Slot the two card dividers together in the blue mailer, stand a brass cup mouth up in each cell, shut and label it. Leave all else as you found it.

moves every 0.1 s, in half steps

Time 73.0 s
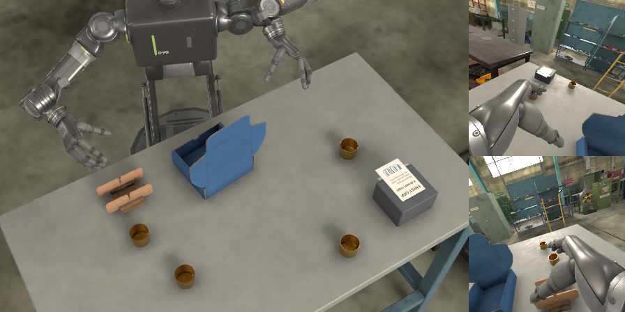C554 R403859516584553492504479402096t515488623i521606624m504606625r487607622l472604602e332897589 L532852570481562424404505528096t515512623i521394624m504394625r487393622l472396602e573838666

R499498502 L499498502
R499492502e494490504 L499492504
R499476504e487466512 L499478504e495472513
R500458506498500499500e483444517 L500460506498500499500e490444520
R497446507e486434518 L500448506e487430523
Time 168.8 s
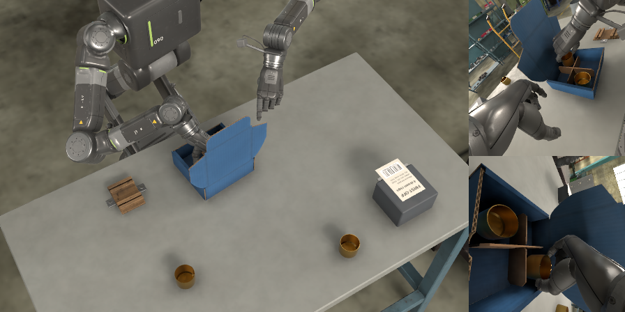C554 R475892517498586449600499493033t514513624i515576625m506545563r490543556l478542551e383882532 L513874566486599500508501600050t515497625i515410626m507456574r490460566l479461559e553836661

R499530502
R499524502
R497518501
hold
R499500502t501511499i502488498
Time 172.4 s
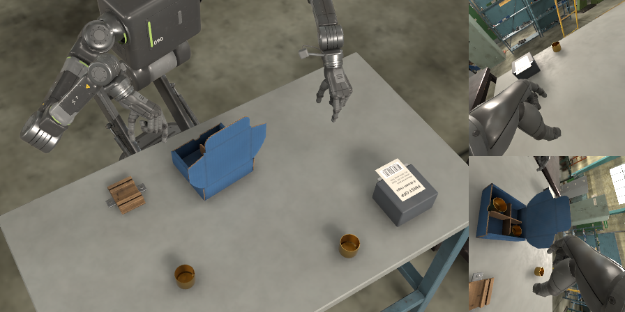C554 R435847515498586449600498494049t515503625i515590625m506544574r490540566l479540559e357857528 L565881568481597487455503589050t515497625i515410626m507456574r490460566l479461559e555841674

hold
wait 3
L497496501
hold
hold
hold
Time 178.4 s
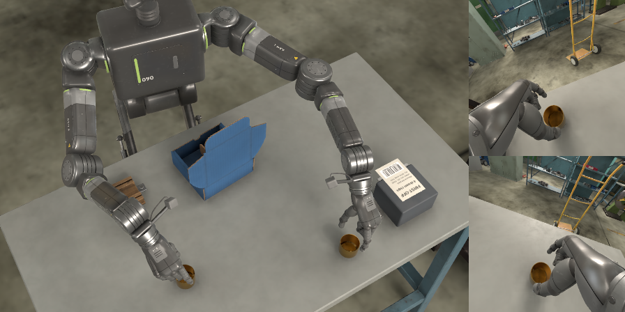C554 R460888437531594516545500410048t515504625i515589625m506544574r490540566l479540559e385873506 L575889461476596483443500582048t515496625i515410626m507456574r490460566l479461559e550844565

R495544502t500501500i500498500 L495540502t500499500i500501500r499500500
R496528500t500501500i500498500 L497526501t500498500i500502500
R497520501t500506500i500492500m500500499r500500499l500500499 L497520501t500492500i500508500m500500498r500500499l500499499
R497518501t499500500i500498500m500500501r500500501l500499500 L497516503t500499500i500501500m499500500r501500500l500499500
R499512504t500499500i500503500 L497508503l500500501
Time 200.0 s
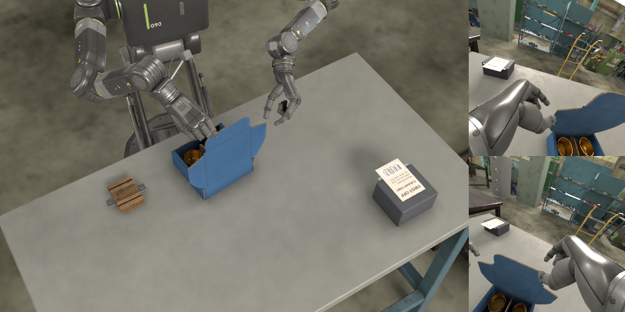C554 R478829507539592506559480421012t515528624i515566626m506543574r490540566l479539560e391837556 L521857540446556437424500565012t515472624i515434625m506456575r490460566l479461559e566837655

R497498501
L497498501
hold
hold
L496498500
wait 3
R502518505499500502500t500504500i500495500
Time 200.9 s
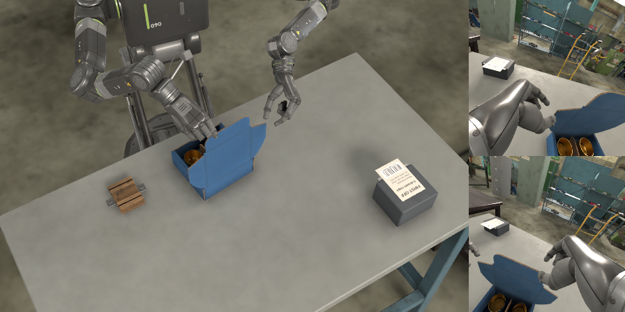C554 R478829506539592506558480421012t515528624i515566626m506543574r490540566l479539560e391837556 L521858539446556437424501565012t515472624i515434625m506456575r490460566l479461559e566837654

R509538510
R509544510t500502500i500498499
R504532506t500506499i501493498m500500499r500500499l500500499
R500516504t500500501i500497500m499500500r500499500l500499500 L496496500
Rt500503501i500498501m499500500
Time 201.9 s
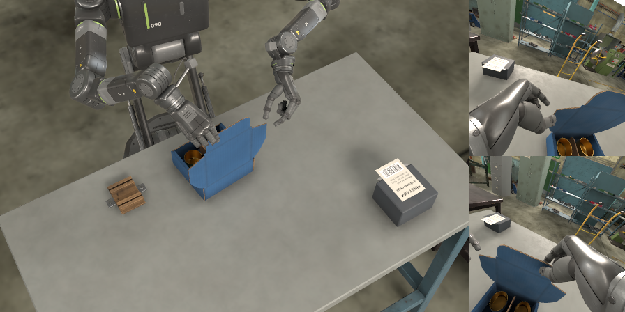C554 R480838508538592506559480421000t515538625i517554626m507543574r490540566l478539560e390843556 L521857539446556437424501565012t515472624i515434625m506456575r490460566l479461559e566837654

Rt501515494i502486494m500500498r500500498l501500498 L497498501
Rt503526488i505475487m500500497r500500497l501500497
Rt504531483i506470482m500500497r500500497
Rm500500497r500500497l501500497
R497496503498500499500t503531485i506469483m500500497r500500497
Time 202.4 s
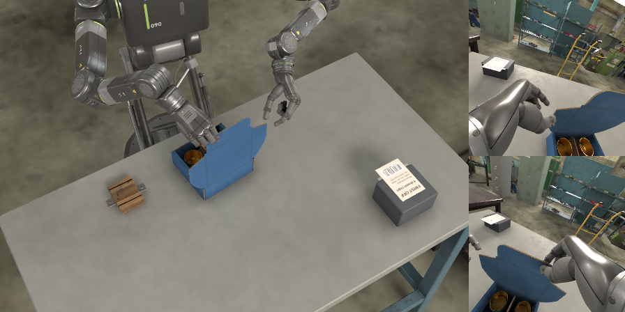C554 R480838508538592506559480421000t516541624i517553625m507544570r490540562l479539556e390843556 L521858539446556437424501565012t515472624i515434625m506456575r490460566l479461559e566837654

R494496504487500491500m500500497r500500497l501500498
R492498505474500479500m500500497r500500497l500500498
R487500510467500474500
R485500516463500473500i506468482m500500497r500501497l500500498e445562509
R483500521463500473500e445564515 Le500494500
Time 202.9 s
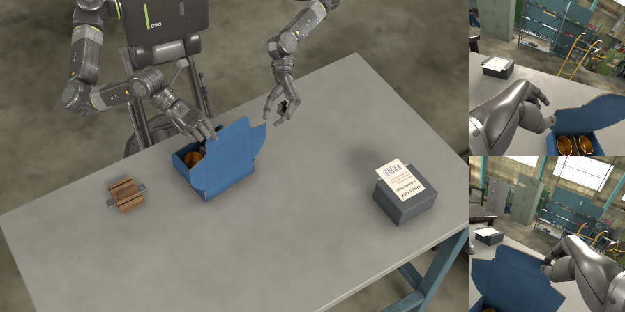C554 R479838509554582483552451430000t516542624i517554626m507544565r491540558l479539553e381855557 L521858539446556437424501565012t515472624i515434625m506456575r490460566l479461559e566837654

R482502523465500474500t503529485m500500497l500501498e452566520
R482504525465500474500i506468482m500501498r499501499
R482508525465500474500
R482506523467498474500
R482510523467498474500r500501499l500501499
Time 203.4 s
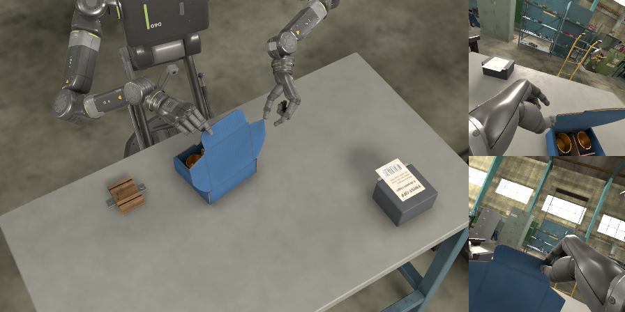C554 R475839515571559461537422450000t516541624i517554626m507545563r490541557l479540552e370873564 L521857539446556437424501565012t515472624i515434625m506456575r490460566l479461559e566837654

R484512520466500476500
R487514516466500476500
R491514513470500478500
R492518510472500478500
R495522509474500479500
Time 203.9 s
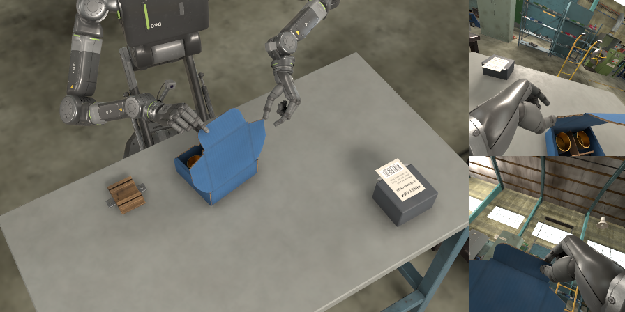C554 R473843517580532449520406473000t516541624i517554626m507545563r490542556l478541551e369891576 L521857539446556437424501565012t515472624i515434625m506456575r490460566l479461559e566837654

R495526509475500482500
R495526509479500483500
R496530505484500487500
R497532501488500491500
R498534499491500495500t502521490i505475487r500501500
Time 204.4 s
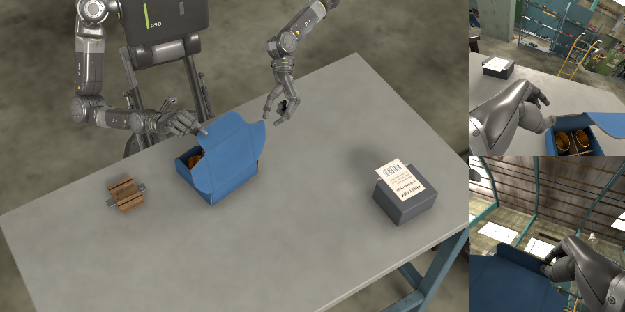C554 R472849519583513446508401489000t516542624i517554626m507545563r490542556l478541551e373901586 L521857539446556437424501565012t515472624i515434625m506456575r490460566l479461559e566837654

R497530501t500508497i501491497
R498528499t501500500i500501500r500499500
R501526498t501500500i500502500r500499500
R501528496i501499500
R502528494t500499500i500498499
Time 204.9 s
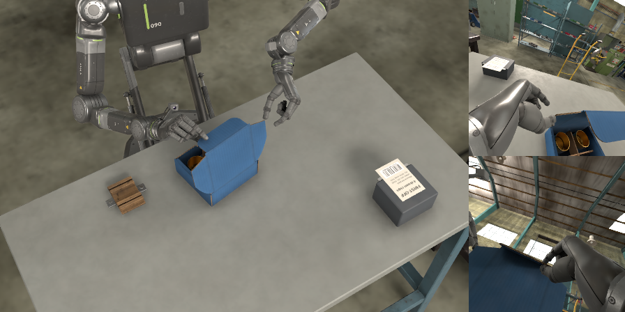C554 R472855519583512445508401491000t516541624i516560627m507545563r490542556l478541551e374904590 L521857539446556437424501565012t515472624i515434625m506456575r490460566l479461559e566837654

R503526493t500497500i500498499
R505524491t499491500i499503498m500499503r500499502l500499503
R505522491t499497500i500498498m500499505r500498503
R502516494t500493500i500501497r500499505
Rt500492500i500502497m500498504l501499504
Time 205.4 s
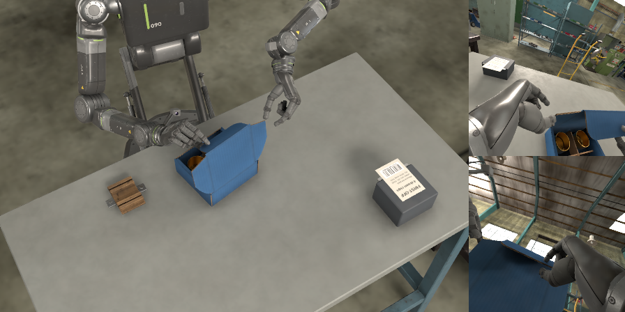C554 R473860518583511446508401491006t515533624i515566625m507543568r490540560l478540554e375905591 L521857539446556437424501565012t515472624i515434625m506456575r490460566l479461559e566837654

R492488503509500505500i500502498m500498504r500500503
R488466508515500510500r500500502l500500503
R488444508522500515500m500500502r500500502l500500503
R491432501527500519500i500498500m500501502r500500502l500500502
R488432487530500522500r500500502
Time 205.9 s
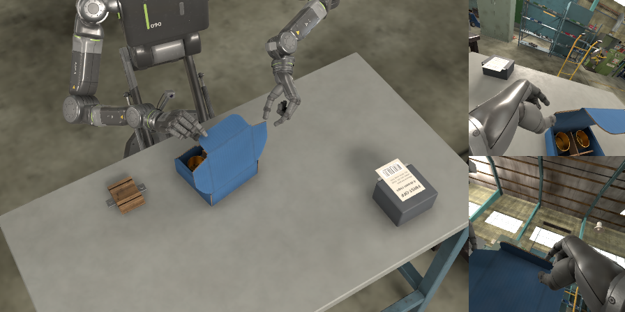C554 R472851519581528448518405476012t515527624i515568624m507542572r490540564l478539559e369898583 L521857539446556437424501565012t515472624i515434625m506456575r490460566l479461559e566837654

R482442474532500523500i500498501r500500502l500500501
R462456460530500522500m499501501
R445470453531500520500i500499501
R453482460534500513500m500501501
R474492473537498504500
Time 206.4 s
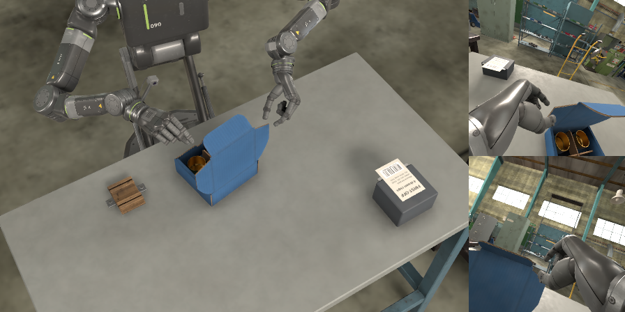C554 R462842509573557463534422448013t515527624i515567625m506543574r490540566l478539560e355872568 L521857539446556437424501565012t515472624i515434625m506456575r490460566l479461559e566837654

R486500480539498500500e489454483
R489502479539498498500
R490502477539498498500
R488502476539496498500
R487506473539496498500
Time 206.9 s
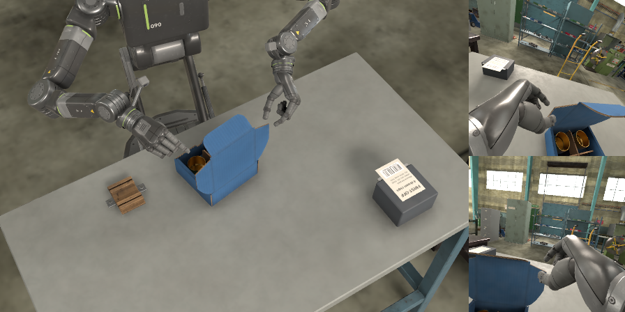C554 R459844503575565487535445424013t515527624i515566625m507543574r490540566l478539560e354862564 L521857539446556437424501565012t515472624i515434625m506456575r490460566l479461559e566837654

R489508474539496498500
R490512475537496497500
R490514475537496497500
R491520473537496499500
R493524474539496500500
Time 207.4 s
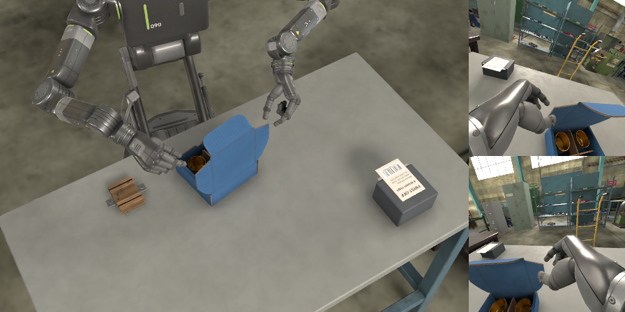C554 R457848497576564510537470412013t515527624i515566625m507543574r490540566l478539560e359859561 L521857539446556437424501565012t515472624i515434625m506456575r490460566l479461559e566837654

R495530474539496498500
R497534475537496497500
R498532478530498499500
R499526485523498500500
R500516494513500499500
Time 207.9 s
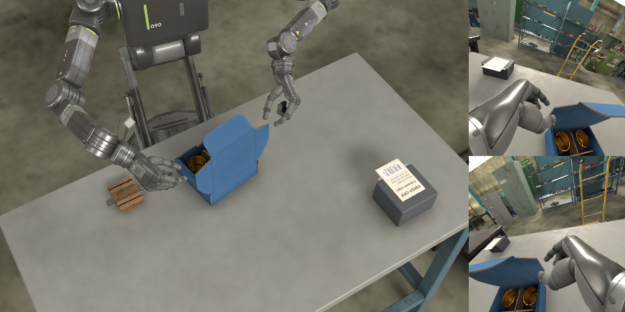C554 R457856492576557532540498408013t515527624i515566625m507543574r490540566l478539560e368857559 L521857539446556437424501565012t515472624i515434625m506456575r490460566l479461559e566837654

R498504499504500500500
hold
hold
R522506498498496499500t500501500i500497500 L488510487498492499500t500497500i500502500
R543514493498492499500t500503500i500496499 L479522471498484499500t499496500i500504500
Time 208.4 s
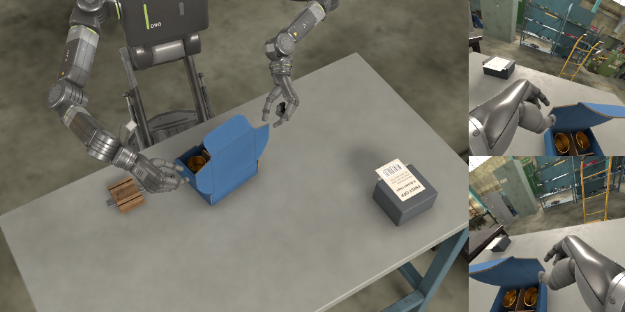C554 R460858491575556535542499409011t515528624i515565625m507543574r490540566l478539560e370857558 L519859537449556435422501562010t515471624i515435625m506456575r490460566l479461559e566837653

R552516494498490499500t501513497i502486496m500500498r500500498l501500498 L474522468498488499500i500504500
R543514499498492499500t500503500i500497500m500500501r499500500l501500500 L479512477t500494499i501506499m500500499r500500499
R535510509499496497500t500504499i500497499m499500500 L484504492t500499500i500501500
R526506516t501513495i502488495m500500498r500501498l500500498 Lt500497500i500503500
R512502513498500499500t500497501i500502501m500500501r500500501l500500501 L497496503t500497501i500503501
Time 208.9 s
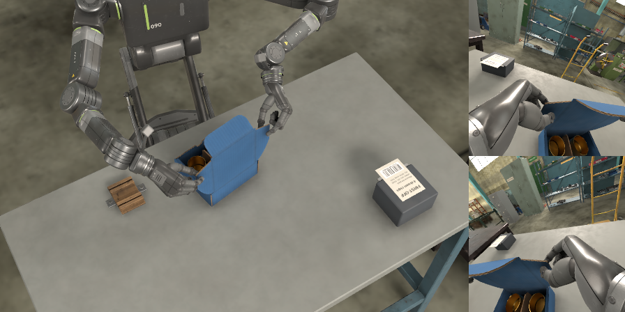C554 R470861492574555538546498411000t516539621i517554622m506543572r490541564l479539558e380858558 L516862533452556433420502559003t515466624i516440625m506456574r490460566l479461559e564840645

R502500507t500504499i500496499m500500499r500500499l500500499 L499496502t500496500
Rt501511497i502489496m500500497r500500497l500500498 Lt500495500i501505500
Rt502516494i503484494r500500497l501500497 Lt500495500i501506500
Rt503522490i504480490m500500497r500500497l501501497 Lt500495500i501506500
Rt503522490i504479489m500500497r500500497 Lt500493497i501508497
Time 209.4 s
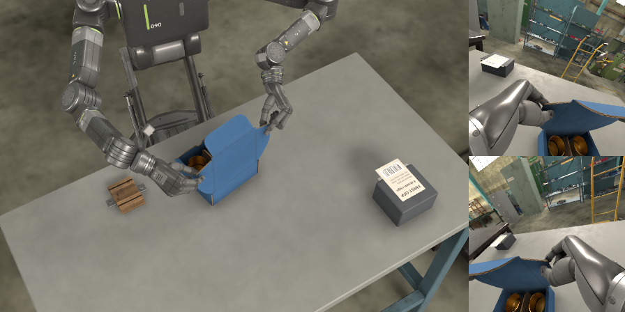C554 R470862492574556538546498411000t516540622i517553623m506543569r490540561l479540555e380858558 L516862533452556433420502559000t515461625i517446626m506456574r490460566l479461559e564840645

Rt503524489i504477488m500500497l500500498 Lt502481492i503519491m500500497r500500498l500500498
Rm500500497r500501497l500500498 Lt504470484i506527484r500500497
Ri505476488m500500497l500501498 Lt504468484i504528483m500500497r500500497l501500497e497518497
Rm500500497r500501498l500501498 Lt503469484i503530483m500500497r500500497e495538496
Lt505470485m500500497r500500497l501500498e494548498
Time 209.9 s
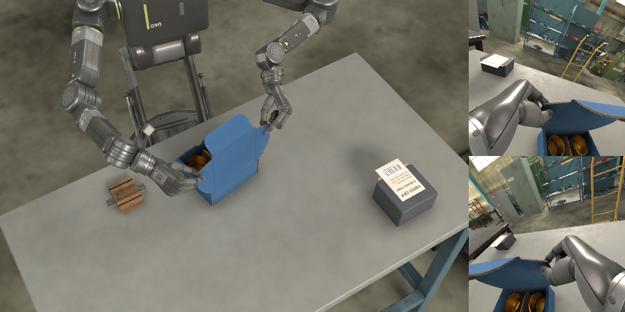C554 R470861492574556538546498411000t516540622i517552624m506544565r490541558l478541553e380858558 L516862533451556433420502559000t514459624i517447625m506456570r490460562l479461556e563844645

Ri505476487m500501498r500501498l500501498 Li506530483m500500497r500500497l500500498e493550497
Lm500500497r500500497l500500498e491552496
Le489552496
Lm500500497r500499498l500499498e485556494
Le481558493
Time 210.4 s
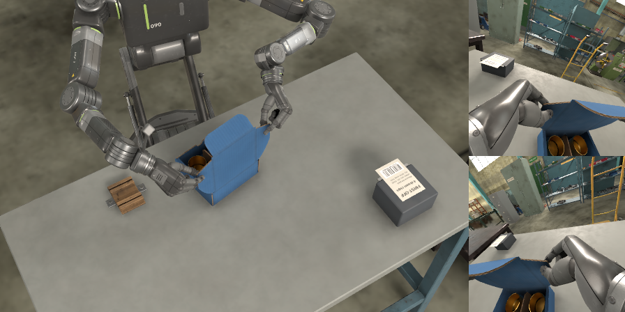C554 R470861492574555538546498411000t516540622i517552624m507545563r490542556l478542551e380858558 L516862533451556433420502559000t514459624i517448625m506456565r490460558l479460553e561857644

Le478558491
Lm500499498r499499498l500499499e474558490
R497498501500506500500 L499498502500492500500e472552485
R497498503500520500500 L497498503500478500500
R493498506502534501500e450512507 L493498506498466499500t506470485r500498499l500499499
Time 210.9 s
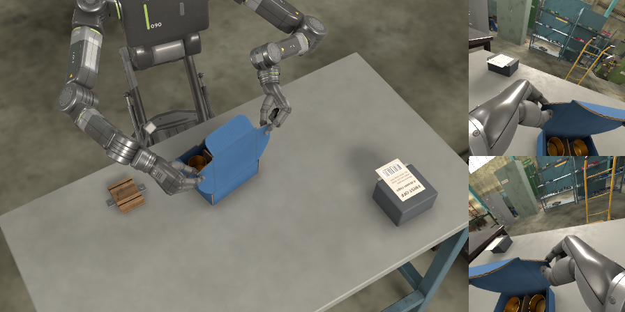C554 R470861492577556531538498408000t516540622i517552624m507545563r490542556l478542551e377859558 L516862533458556428414502551000t514459624i517448625m506455563r490458556l478459551e554870640

R492498510500540500500e445508509 L491498507497460501500
R494500510501540498500e454504508 L491498507499458502500
R494500510501540498500e465506508 L491498507500460500500
R495500513500542500500 L488498508500458500500
R494500517500542500500 L487498510500458500500
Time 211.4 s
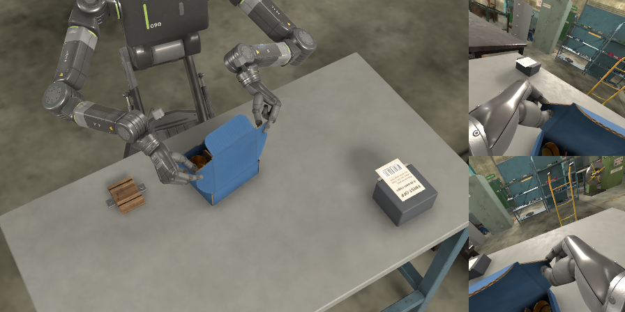C554 R469861494583555501502498400000t514540622i517553624m507545563r490542556l478542551e366861560 L514862534487555417401501517000t513459624i517448625m506455563r490457556l478458551e545874629

R494500517500540500500 L486498509500460500500
R495500518503540499500 L486498508498460499500
R497500518503540499500 L481494505496460499500t508469484e432512448
R498500521500538500500 L477492504498464499500e377568457
R501498524500532500500t507523489i505475485r499501500 L478498507500468500500e346594473
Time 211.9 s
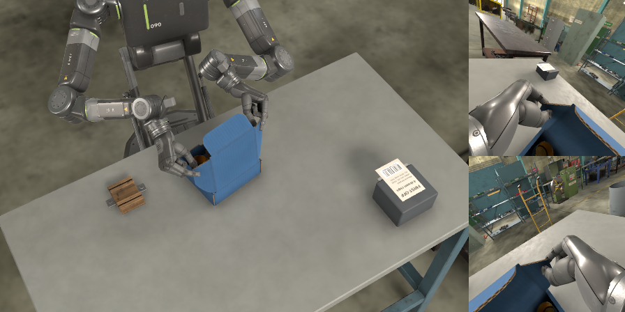C554 R468862497579555473468499405000t513541622i517553624m507545563r490542556l478542551e369866561 L511861535514554417401500483000t513458623i517447625m506455563r490457556l478458551e526880616

R503496527500520500500 L479506509503478499500e382564489
R506496528 L476502506501490498500t509471485e436526493
R510498530 L476498501e464508493
R514500529 L474498496e470506495
R516498530500496500500 L473498492500504500500e472504496
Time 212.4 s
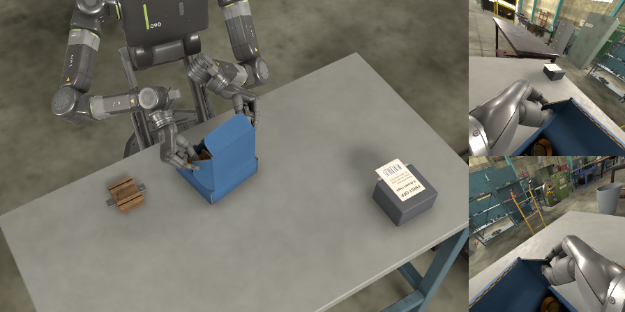C554 R468861502577555467461499408000t516542622i517554624m507545563r489543556l478542551e371868562 L506862536521554419403500475000t515458623i516446626m506455563r490457556l478458551e507889614

R519498529500492500500 L474498490500508500500e475504497
R520498525501490503500 L476498489503510499500
R520498521502488505500t502514494i503484493 L480498490504512500500t503482492i504520491
R516498515502488505500t499504499i501498500 L486498492504514500500t500496499i501503499
R512498513501486503500t498501499i500502501 L489498496504516501500t499500500i500499500
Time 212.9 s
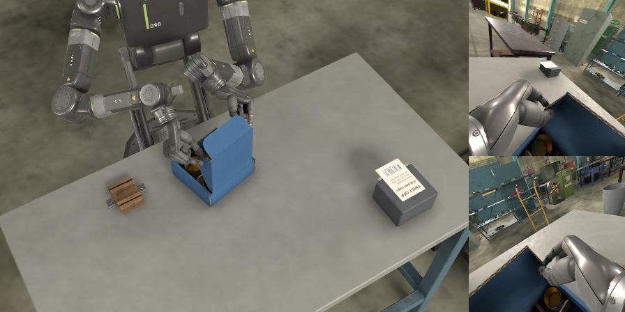C554 R470861506578557473468499405000t518538623i517554624m507545563r489543556l478542551e372867562 L501862534516557419402501482000t516460624i516444626m506455563r490457556l478458551e504889613

R513498516501484503500t498501499i500502500 L487500495502516501500t499501500i500499500
R515500517501482503500t498500499i500501500 L486500492500516500500t499502499i500500499
R517500517500482500500t498499499i500500499 L487500491500518500500t500502499i500501499
R515502517500482500500t498493500i500505500m500499503r500499502l500499502 L487502489500518500500t499508500i499496499m500501503r500502502l500501502
R517502517500482500500t497491501i499506500m500500504r500499504l500499503 L487500491500518500500t499513500i500493498m500501504r500501504l500501503
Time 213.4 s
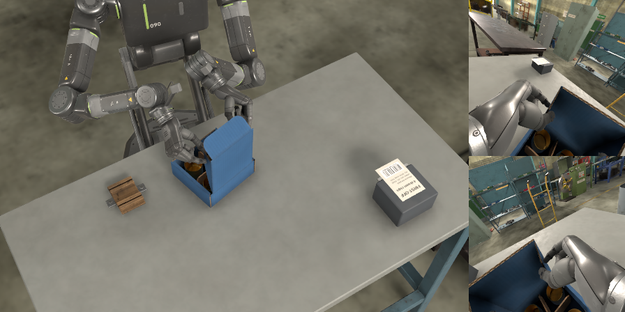C554 R472861509580557482479498402004t517535623i516562625m507544564r490542556l478541551e370867562 L498862533506557418400501493003t516464624i515438626m506455563r490458556l478458551e505890614

R514500514502484501500t498492501i499506500m500498505r501497505l501498506 L488500493500518500500t499513500i500493498m500502505r500503505l501502506
R509498510502486501500t499496501m500499507r500499506l501499504 L491500496500516500500t499505500m500500506r500501506l500501504
R505496508500490500500i500501500m500500505r500500504l500500503 L493500497500512500500t500500501m500500506r500500504l500500502
Rm500501504r500501503l500500502 Li500504499m500499505r500499503l500500502
Ri500497499m500500502r500500502 Li500506499m500500502r500500502
